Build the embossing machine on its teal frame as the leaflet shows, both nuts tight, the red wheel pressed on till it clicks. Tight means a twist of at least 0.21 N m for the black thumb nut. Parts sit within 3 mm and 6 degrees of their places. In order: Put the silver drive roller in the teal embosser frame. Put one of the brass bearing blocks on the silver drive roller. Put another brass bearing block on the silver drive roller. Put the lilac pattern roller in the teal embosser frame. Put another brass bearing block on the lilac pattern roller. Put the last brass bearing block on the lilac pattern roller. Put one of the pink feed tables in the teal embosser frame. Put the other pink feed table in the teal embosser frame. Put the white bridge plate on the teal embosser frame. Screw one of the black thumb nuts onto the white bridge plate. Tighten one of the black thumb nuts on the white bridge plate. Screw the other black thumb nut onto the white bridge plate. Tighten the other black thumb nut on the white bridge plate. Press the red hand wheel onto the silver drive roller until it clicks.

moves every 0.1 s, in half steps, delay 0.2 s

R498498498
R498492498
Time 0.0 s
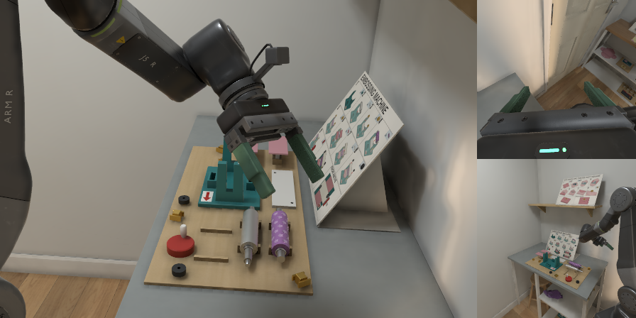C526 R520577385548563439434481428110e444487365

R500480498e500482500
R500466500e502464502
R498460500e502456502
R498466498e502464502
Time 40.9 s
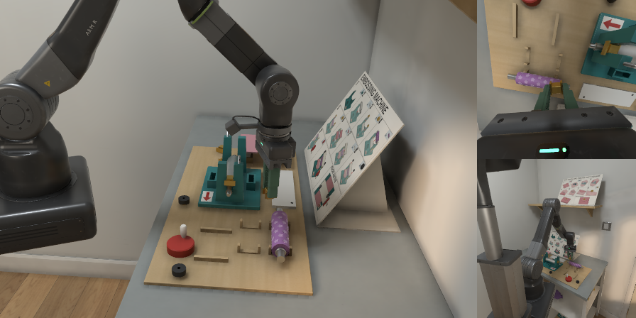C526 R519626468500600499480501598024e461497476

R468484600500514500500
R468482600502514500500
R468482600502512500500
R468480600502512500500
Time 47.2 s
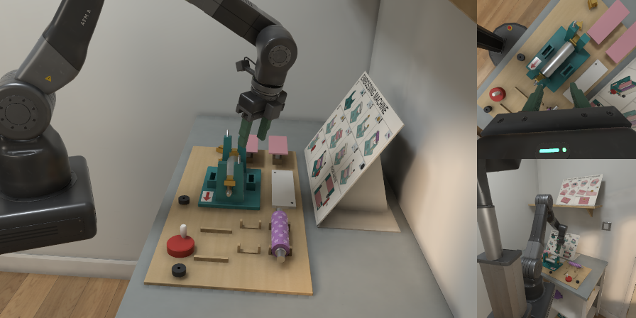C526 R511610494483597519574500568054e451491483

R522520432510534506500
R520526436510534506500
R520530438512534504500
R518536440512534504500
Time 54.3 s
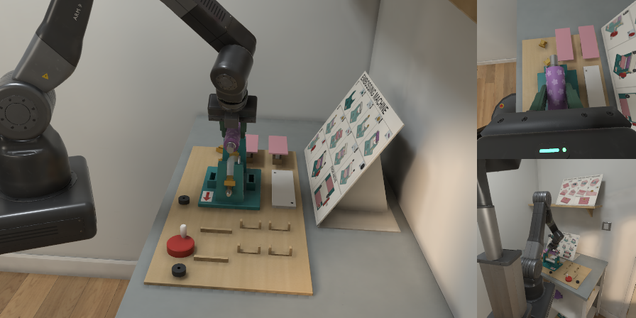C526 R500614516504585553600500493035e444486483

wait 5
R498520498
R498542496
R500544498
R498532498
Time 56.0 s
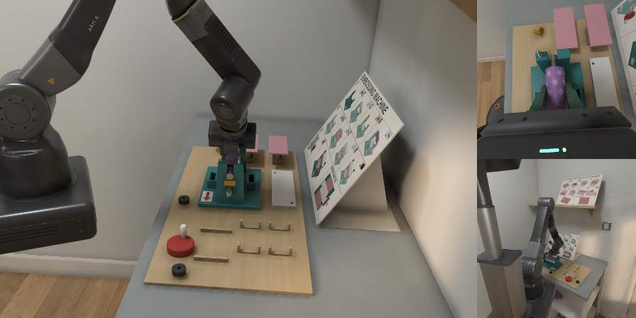C526 R500631515504585552600500493035e457495485

R498500500
R498502500502500500514
hold
hold
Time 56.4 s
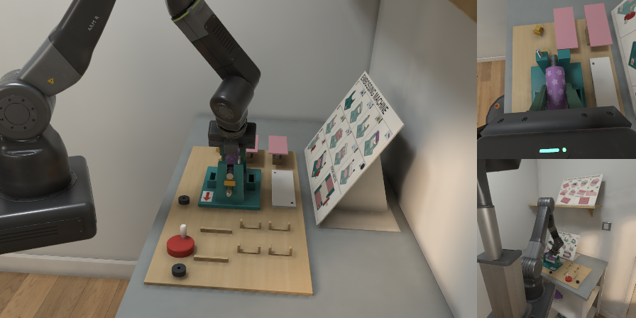C526 R500631515504585552600500493035e457495485

hold
hold
hold
hold
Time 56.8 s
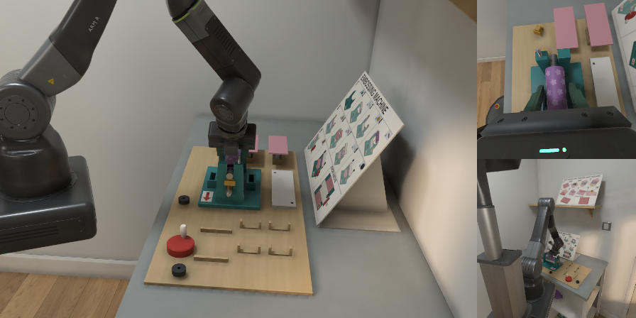C526 R500631515504585553600500493049e458496485

hold
R496470488498498500497
R492442482496492500500
R488440506492482500500
R486454538486474500500
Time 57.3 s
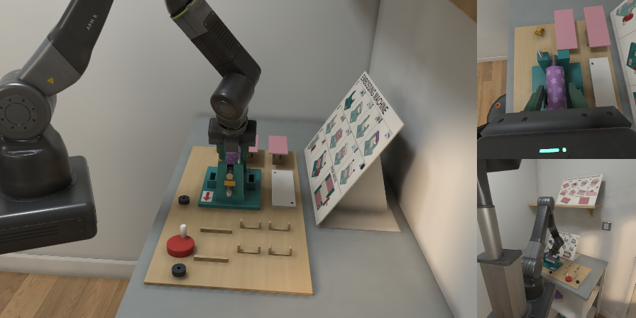C526 R500627514503585552600500494049e456494484

R486470558482468500500
R486480564484466498500
R488488564484466496500
R488494560484468496500
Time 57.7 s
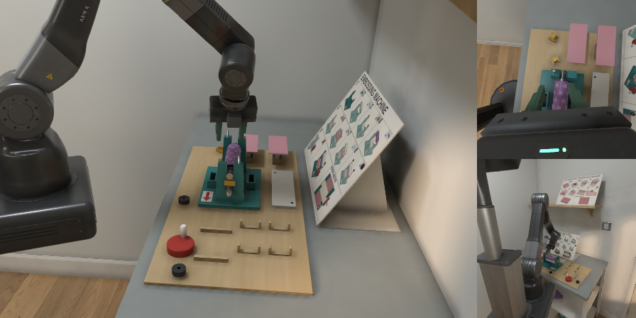C526 R497618522493590543599500515046e447489489

R488502558484468494500
R488508558486466494500
R490514558486466494500
R490520556486468492500
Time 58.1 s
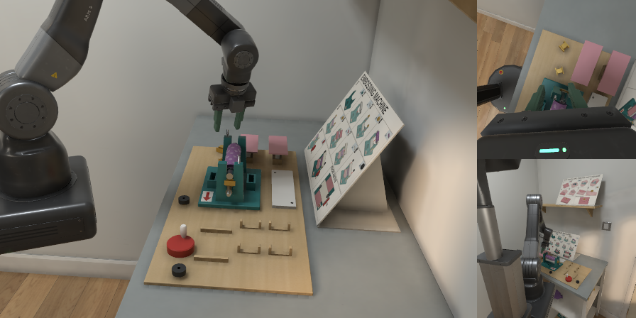C526 R495617536488595528592500539046e444490499

R490526554486468490500
R492532552488468490500
R494538552488468490500
R494542550488466488500
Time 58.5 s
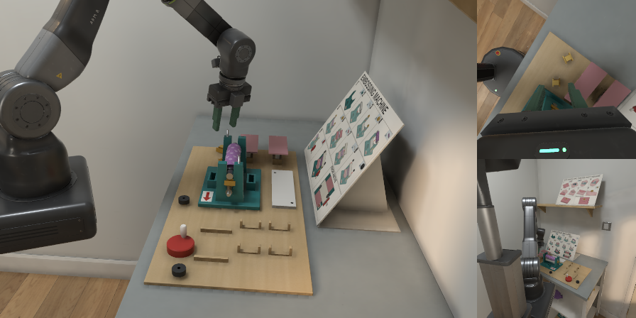C526 R493623548488598514579501561046e444495511

R494546550490466486500
R494546548492468486500
R496536538494476490500
R498524526496484494500
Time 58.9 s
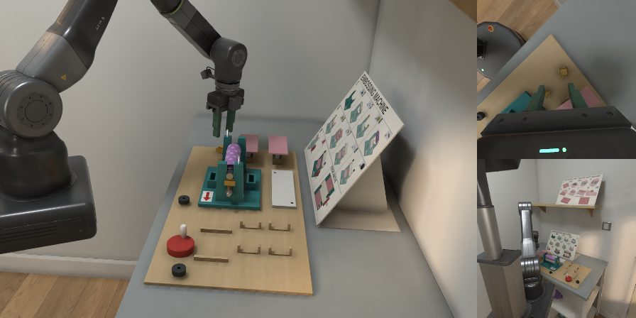C526 R492633560495600503561501579046e444502524

R498514512498490496500
R498506506500494496500
R498502504
hold
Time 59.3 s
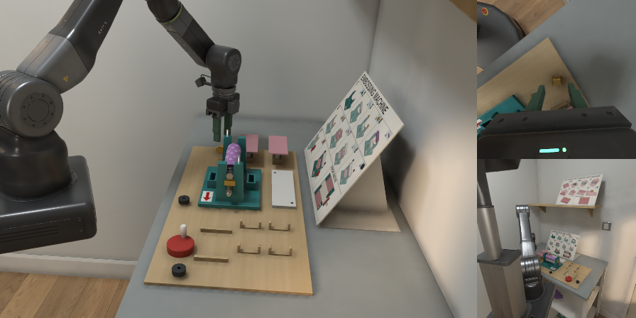C526 R492638565499600500552501586046e443508531

R500500498500500500500
hold
hold
R498498498
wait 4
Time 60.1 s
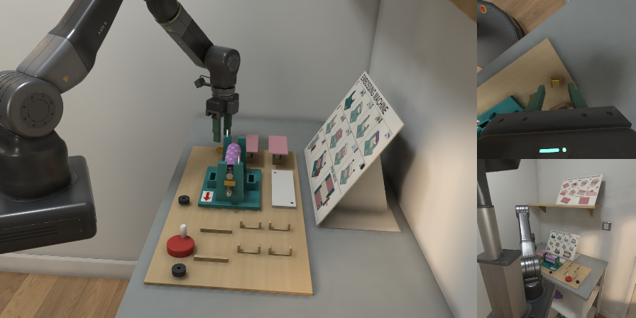C526 R491638566500600500551500586046e443508532

hold
R500498496
hold
R500498496
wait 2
R498518496500502498500
R498536496500504498500
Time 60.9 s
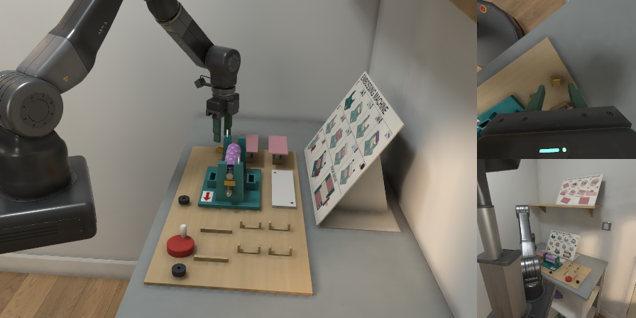C526 R492638565500600500551500586046e443508532

R500536496
R500526498
R498516498
R498506498
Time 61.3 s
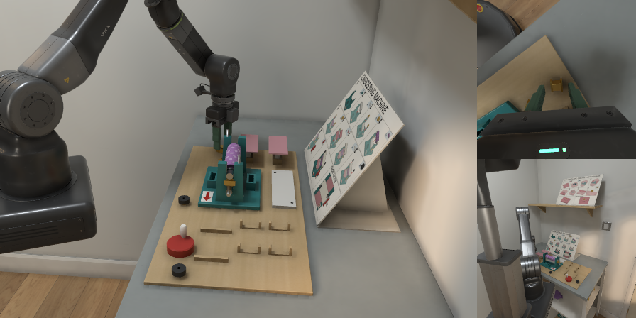C526 R492645565500600500552500585046e445511534

R500502498
R500500498
hold
hold
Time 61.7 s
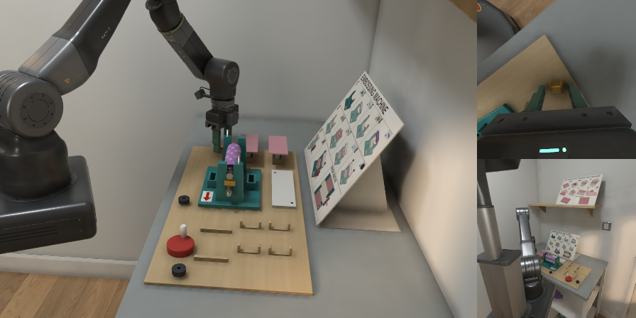C526 R492647565500600500552500585046e446513535

R498498498500502500460
R498498498500502500460
R500498498500500500460
hold
R500498496502500500475
